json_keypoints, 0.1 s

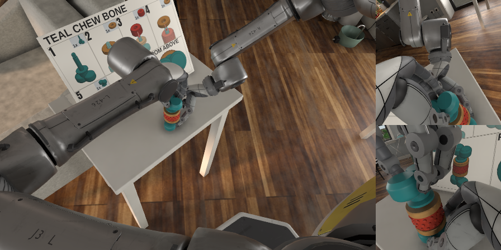R 569 80 19, -35 66 -67, 88 47 0, 12, tips 15 30 134, 16 68 135, 7 48 67, -11 46 60. L 565 81 125, 0 1 -100, -29 96 1, 25, tips 15 -29 134, 25 -71 135, 7 -70 135, -11 -45 61. Base. Camera 179 313 691, 43 -33 -84, -53 -84 6
{"right": {"points": [611.0, 1.0, 99.3, 555.3, 72.7, 19.2, 583.4, 87.6, 19.3], "thumb": [15.2, 30.1, 133.9], "index": [16.5, 67.7, 135.0], "middle": [7.2, 48.5, 67.3], "ring": [-10.8, 46.5, 59.9]}, "left": {"points": [565.0, 79.4, 245.2, 558.9, 102.5, 125.5, 572.0, 59.3, 125.0], "thumb": [15.1, -29.2, 133.6], "index": [24.7, -70.6, 135.3], "middle": [6.9, -70.4, 135.0], "ring": [-10.7, -45.0, 61.2]}, "base": [0.0, 0.0, 0.000]}

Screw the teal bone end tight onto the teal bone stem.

{"right": {"points": [611.3, 0.9, 99.2, 560.7, 75.2, 19.1, 578.4, 84.6, 19.2], "thumb": [14.2, 40.8, 131.1], "index": [17.9, 59.6, 133.1], "middle": [7.1, 47.7, 67.9], "ring": [-10.8, 45.6, 60.5]}, "left": {"points": [564.8, 81.3, 245.2, 564.9, 97.2, 125.3, 564.4, 67.0, 125.1], "thumb": [16.1, -55.1, 124.7], "index": [23.7, -57.1, 130.7], "middle": [5.9, -56.4, 129.3], "ring": [-10.7, -46.4, 60.3]}, "base": [0.0, 0.3, 0.000]}
